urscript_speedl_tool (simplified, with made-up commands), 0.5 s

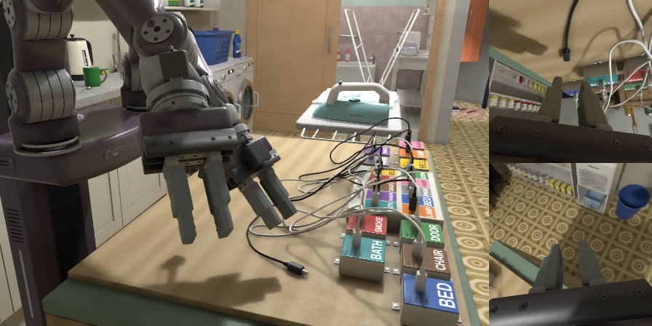R -37 195 377, 25 71 -66, -94 0 -35, 26. L 56 293 605, 55 72 -42, 72 -15 68, 26. Base. Camera 390, 0 32 95, 100 0 0

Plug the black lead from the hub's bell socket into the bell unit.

right: speedl(in_tool([0.000, 0.001, 0.000, -0.01, -0.01, 0.01]), a=5)
right: rq_move(186)
left: speedl(in_tool([0.018, -0.008, 0.032, 0.06, -0.02, -0.28]), a=5)
left: rq_move(185)
set_base([0.000, 0.000, 0.000])
